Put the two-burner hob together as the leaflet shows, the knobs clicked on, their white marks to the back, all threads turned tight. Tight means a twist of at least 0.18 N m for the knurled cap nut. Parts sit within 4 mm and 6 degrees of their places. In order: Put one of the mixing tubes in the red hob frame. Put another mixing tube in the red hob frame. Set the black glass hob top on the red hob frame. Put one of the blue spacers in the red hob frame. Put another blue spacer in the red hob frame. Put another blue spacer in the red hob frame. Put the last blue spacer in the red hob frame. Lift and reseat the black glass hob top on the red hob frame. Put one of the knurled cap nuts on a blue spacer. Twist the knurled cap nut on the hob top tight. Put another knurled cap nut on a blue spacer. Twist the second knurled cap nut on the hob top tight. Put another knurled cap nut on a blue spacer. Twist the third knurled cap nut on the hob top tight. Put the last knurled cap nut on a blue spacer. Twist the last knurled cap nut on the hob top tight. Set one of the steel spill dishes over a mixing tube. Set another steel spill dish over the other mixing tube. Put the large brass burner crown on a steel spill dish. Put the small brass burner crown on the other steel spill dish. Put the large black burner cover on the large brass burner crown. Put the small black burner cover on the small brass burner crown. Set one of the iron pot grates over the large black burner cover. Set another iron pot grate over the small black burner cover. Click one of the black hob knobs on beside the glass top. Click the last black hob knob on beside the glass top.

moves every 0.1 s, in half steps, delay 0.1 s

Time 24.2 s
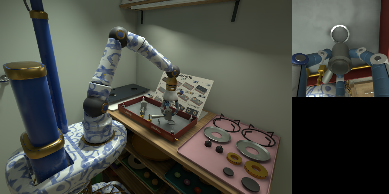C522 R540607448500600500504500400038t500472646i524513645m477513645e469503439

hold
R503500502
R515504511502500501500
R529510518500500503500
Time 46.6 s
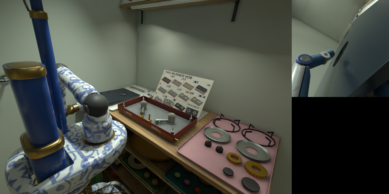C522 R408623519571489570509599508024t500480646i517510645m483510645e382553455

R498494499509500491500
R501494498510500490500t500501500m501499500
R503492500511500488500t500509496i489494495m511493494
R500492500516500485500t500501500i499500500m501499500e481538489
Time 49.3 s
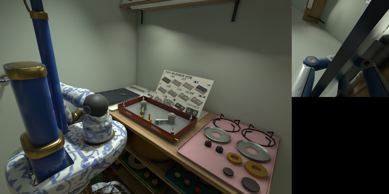C522 R408618519561450561536586535000t500500637i505511646m495511645e374573449

R503470500515500486500t500505498i472476475m527476476
R503458500515500486500t500503500
R503446500515500486500
R503426500
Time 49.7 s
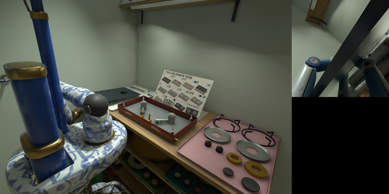C522 R408611519559446560539584537004t500501637i505513646m495514646e373569448

R503418500514500491500t500505496i473473474m526473475e508458503
R502420497513502492500e509458501
R502422497511502491500e512462504
R502422497t500503499e514458501
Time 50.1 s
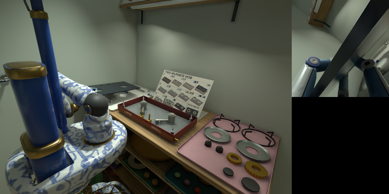C522 R407593519560448561538585536005t500502635i505513646m495514645e376553446

R502422497511500491500e512464497
R501422496e516464499
R501424496e517468500
R503438500514502491500
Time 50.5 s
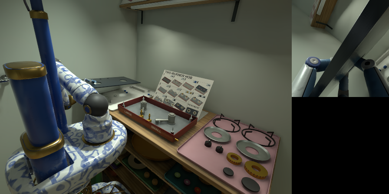C522 R407579518560449561537586536004t500501637i505513646m495514645e381538444

R503454500
R501472498513500489500i473473475m525472476
hold
hold
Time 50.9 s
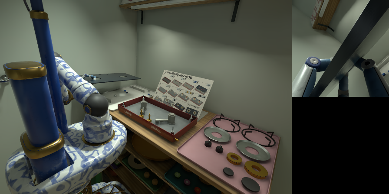C522 R407574518561449561537586536003t500501637i505513646m495513645e383534442

Rt500505497
hold
Re498522520
Re504520528
Re501520526
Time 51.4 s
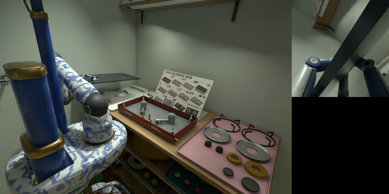C522 R407574518561449561537586536004t500502636i505513646m495513645e383534443

Re501520523
Re501520523
Re501520523
Re501520523
Re502520524
Rt500504498i473472475m525471476e502520524 B500498500
Re502520524 B500493500
Re502520524 B500485500
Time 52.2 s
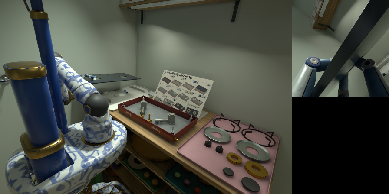C522 R407574517561449561537586536004t500502636i505513646m495513645e384534442

Re502520524 B500477500
Re502520524 B500471500
R504492498517502487500e501520526 B500464499
R503492500519502484500 B500457499
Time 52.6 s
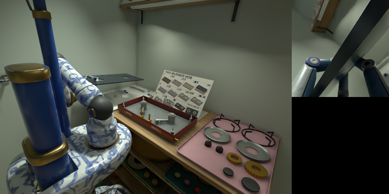C522 R416574508561448560537585536004t500502636i505513646m495513646e394534434

B500451500
R504490498514500488500 B499447500
R504490498514500488500 B499443500
R503490500515500486500 B500439500
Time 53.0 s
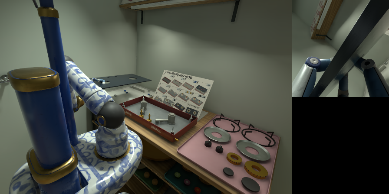C522 R433574491559445559539584538004t500502636i505513646m495513645e411536419

B500438499
R503492500515500489500 B499436499
B499436500
B500437500
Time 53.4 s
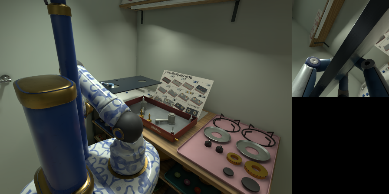C522 R453574471559444558540583540004t500502636i505513646m495513645e430536399

R504490501514500488500 B500439499
Ri474472475m524471477 B500441499
B500445500
B499449500
